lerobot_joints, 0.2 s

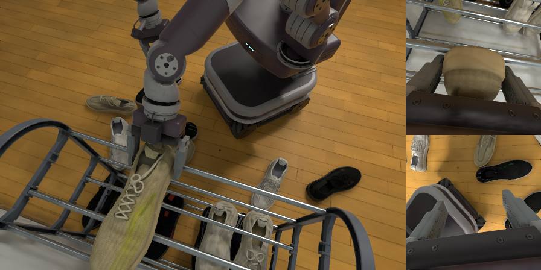R joints -11 27 12 106 35 39 108, 421 -35 455, -6 35 -93, 81 -53 -25, 94. L joints 9 35 -7 95 139 -32 -114, 590 355 579, 42 42 -80, -70 71 1, 94. Torso joints 204. Camera 574 552 1063, -20 -40 -90, -89 45 0
{"right_j1.pos": -11.3, "right_j2.pos": 27.0, "right_j3.pos": 12.5, "right_j4.pos": 106.4, "right_j5.pos": 35.1, "right_j6.pos": 38.7, "right_j7.pos": 108.1, "right_grip.pos": 100, "left_j1.pos": 9.3, "left_j2.pos": 35.1, "left_j3.pos": -6.9, "left_j4.pos": 95.3, "left_j5.pos": 138.9, "left_j6.pos": -32.3, "left_j7.pos": -114.2, "left_grip.pos": 100, "t1.pos": 203.8}

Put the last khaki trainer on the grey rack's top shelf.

{"right_j1.pos": -11.3, "right_j2.pos": 26.9, "right_j3.pos": 12.5, "right_j4.pos": 106.5, "right_j5.pos": 35.1, "right_j6.pos": 38.7, "right_j7.pos": 108.0, "right_grip.pos": 100, "left_j1.pos": 8.7, "left_j2.pos": 33.6, "left_j3.pos": -7.2, "left_j4.pos": 96.2, "left_j5.pos": 139.6, "left_j6.pos": -33.3, "left_j7.pos": -114.6, "left_grip.pos": 100, "t1.pos": 203.9}
